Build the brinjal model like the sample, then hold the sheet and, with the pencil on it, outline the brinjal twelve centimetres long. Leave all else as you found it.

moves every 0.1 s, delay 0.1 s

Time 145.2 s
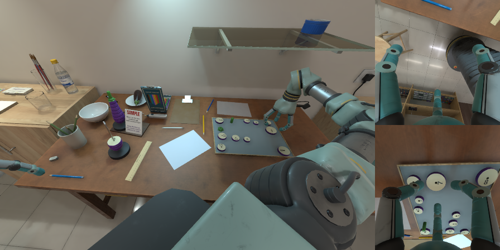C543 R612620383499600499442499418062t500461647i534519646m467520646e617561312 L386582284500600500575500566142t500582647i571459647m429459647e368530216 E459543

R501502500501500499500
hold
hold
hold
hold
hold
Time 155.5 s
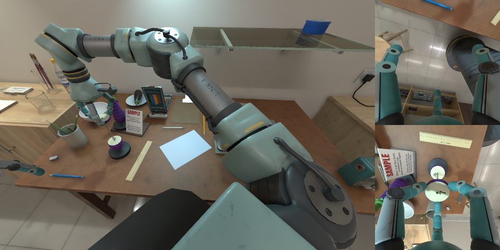C543 R419582352500600500442500419049t500467647i529516646m473516646e490524342 L387582284500600500575500566142t500582647i571459647m429459647e369530216 E459543

R502502500
R502506499
R502511499
R502516499
R502526500
R502537500
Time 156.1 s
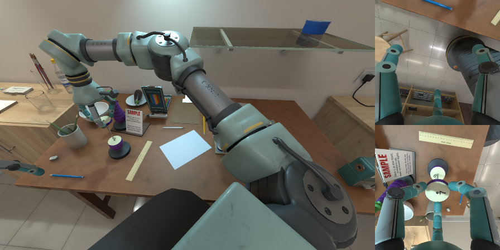C543 R420585352500600500442500419049t500467647i529516646m473516646e490526343 L387582284500600500575500566142t500582647i571459647m429459647e369530216 E459543

R502547499
R502551499
R502547499
R501538500t500502499i496498499m504499499
R501524499t500501500i499499500m501500500
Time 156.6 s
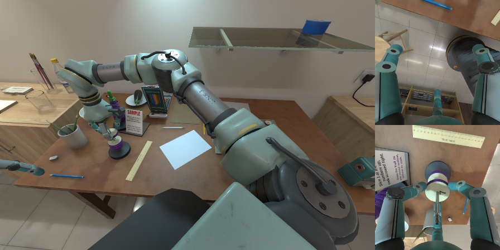C543 R420603352500600500442501419049t500467647i529516646m473516646e490536346 L387582284500600500575500566142t500582647i571459647m429459647e369530216 E459543

Rt500499500i501500500m499500500
Rt500498500i502501500m498501500
Rt500497500i503502500m497502500
Rt500497500m496502500
hold
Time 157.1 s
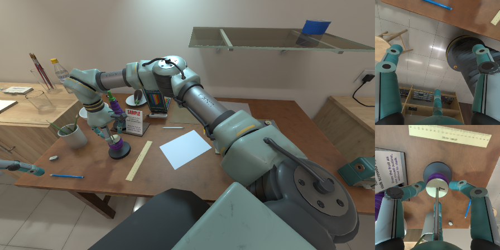C543 R420608352500600500442500419055t500464647i532518647m470518647e490540346 L387582284500600500575500566142t500582647i571459647m429459647e369530216 E459543

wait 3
Rt500498501i502502501m498501501
Rt500487503i511507503m489506503
Rt500472503i525515503m475514503
Rt500466500i531518500m469518500
Rt500473497i527515496m473516496
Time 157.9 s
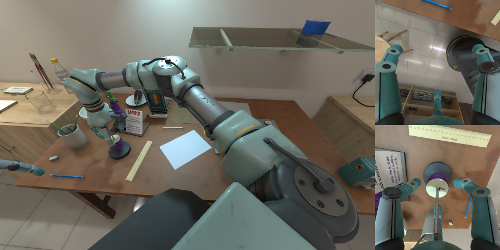C543 R420608352500600500442500419087t500448650i544526650m456525650e490540346 L387582284500600500575500566142t500582647i571459647m429459647e369530216 E459543

Rt500484497i515509496m484509496
Rt500490498
hold
Rt500498499
R502493500t500513500i493496500m507496500
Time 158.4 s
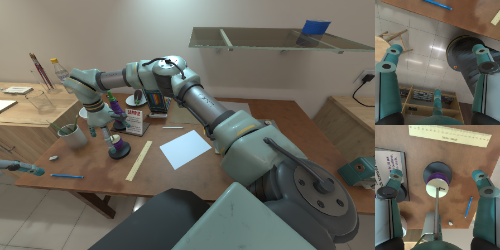C543 R420608352500600500442500419142t500417647i570541647m429541647e490540346 L387582284500600500575500566142t500582647i571459647m429459647e369530216 E459543

R503481500i490494500m510494500
R506464500t500511500i490494500m510494500
R510447499t500507499i491495499m509495499
R518437498t500506500i490494500m510495500
R528433498t500505500i490494500m510494500
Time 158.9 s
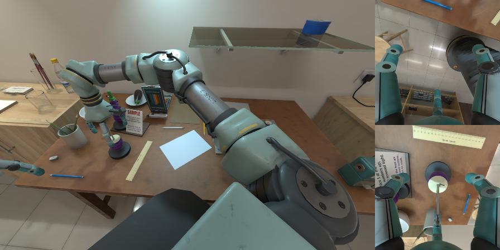C543 R421600352500600501442501419118t500432647i558533647m442533647e491535346 L387582284500600500575500566142t500582647i571459647m429459647e369530216 E459543

R541438498t500505500i489494500m511494500
R554446498499499500500t500507500i490494500m510494500
R564458497t500508500i490494500m510494500
R571470497t500509500i490494496m510494496
R575481497t500509500i490494492m510494492
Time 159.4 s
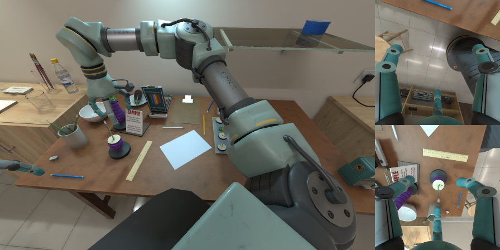C543 R436577351500600500442500419088t500443647i542524647m457525647e507520350 L387582284500600500575500566142t500582647i571459647m429459647e369530216 E459543

R578490497t500509499i494497494m506497494
R579496496t500510497i496498494m504498494
R579499496t500512492m503499496
R579500496t500509495i498498498m503498498
R579500497t500502502i495497498m505497498
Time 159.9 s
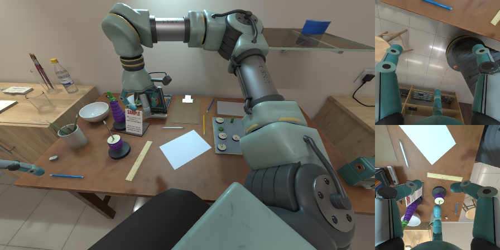C543 R465572350499600500442500418059t500459643i531518637m469518637e536518354 L387582284500600500575500566142t500582647i571459647m429459647e369530216 E459543

R578502497500498499500t500501499i500500499m500500499
R578505497500497499500t500502497i499500500m500500499
R577509498500495499500t500503496i498499499m502499499
R577513499500494499500t500501496i501501500m498501501
R576516500500493499500t500500498m498501501
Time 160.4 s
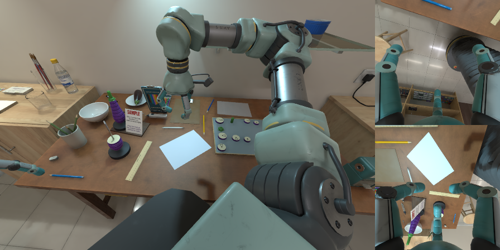C543 R496574349499600500444500417052t500464639i529517636m471517636e566524352 L387582284500600500575500566142t500582647i571459647m429459647e369530216 E459543

R575518500500493499500t500500498
R575519500500493499500
R574520500500493499500
R574521500500494499500
R574521500500494499500
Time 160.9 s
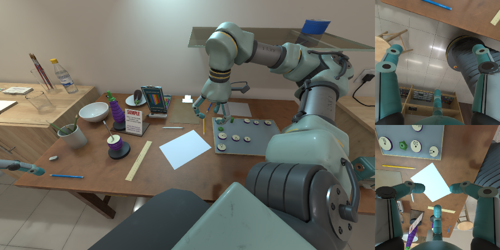C543 R526581350500600500452500412054t500465636i530518636m470518636e593539341 L387582284500600500575500566142t500582647i571459647m429459647e369530216 E459543

R573522499499494499500
R573522499499494499500e542546449
R574523498500495499500e540530442
R575523498500495499500e541513435
R576523498501495498500e538500433
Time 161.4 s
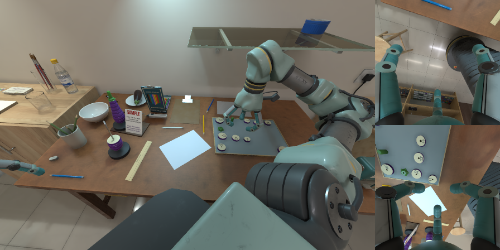C543 R554591350499600499460499408054t500465636i530518636m470518636e612561322 L387582284500600500575500566142t500582647i571459647m429459647e368530216 E459543

R576523498501495498500e532491435
R575523498501495498500
R574523498501495499500
R573526498500494499500
R571530498500493499500
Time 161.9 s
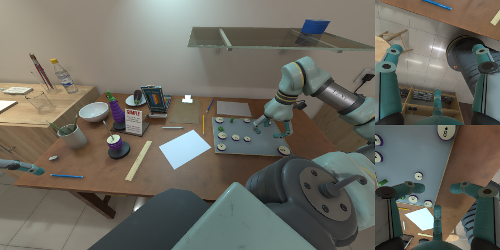C543 R583600350500600500466499406054t500465636i530518636m470518636e624560296 L387582284500600500575500566142t500582647i571459647m429459647e368530217 E459543

R567536498500492499500e506508467
R562541499501491499500
R551542499501492500500
R535540499
R519530498
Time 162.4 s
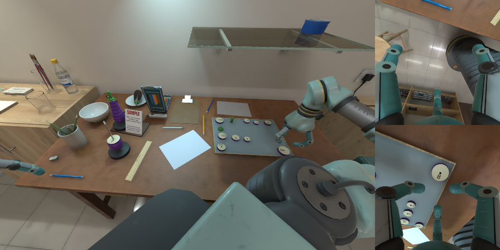C543 R609615350500600499477499403054t500465636i530518636m470518636e627563283 L387582284500600500575500566142t500582647i571459647m429459647e368530217 E459543

R508518498
hold
hold
hold
hold
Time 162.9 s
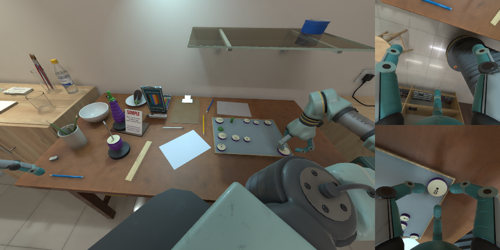C543 R613623350500600500479500402054t500465636i530518636m470518636e627566281 L386582284500600500575500566142t500582647i571459647m429459647e368530217 E459543

hold
R499499499
R498498499
hold
R498498499
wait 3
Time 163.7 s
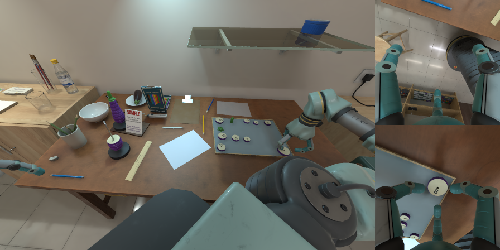C543 R613623350500600500479500402054t500465636i530518636m470518636e627566281 L386582284500600500575500566142t500582647i571459647m429459647e368530217 E459543

R499506498500497500500
R498513498500495499500e498510501
R498520498e498512499
R499520498t500502498i499499497m502499497e497515500
R499515499i498498499m502499499e498510500
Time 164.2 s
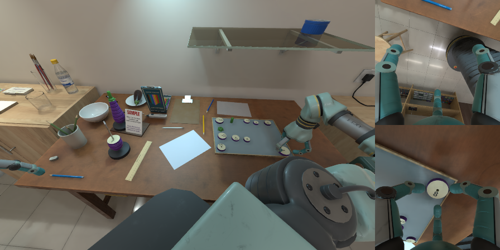C543 R612628350500600500483500402054t500465636i530518636m470518636e626568281 L386582284500600500575500566142t500582647i571459647m429459647e368530217 E459543

R499509499t500505498i495497499m505497499e499505501
R498504500t500500501i499499500m501499500e499503503
R498503501t500502500i497498498m503498498e499503503
R498502501i497498498m503498498e499502503
R499503500t500499499i502501500m498501499
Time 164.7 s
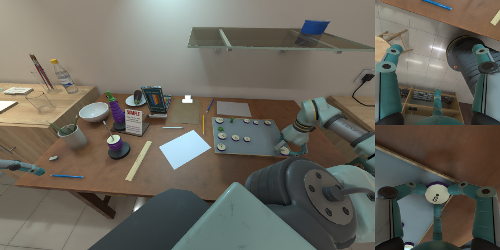C543 R612632350501600500483500401045t500468635i526515633m474515634e626571281 L386582284500600500575500566142t500582647i571459647m429459647e368530217 E459543

R499503499i503502500
R500504499m497502500
hold
hold
hold
Rt500505499i495497499m504497499
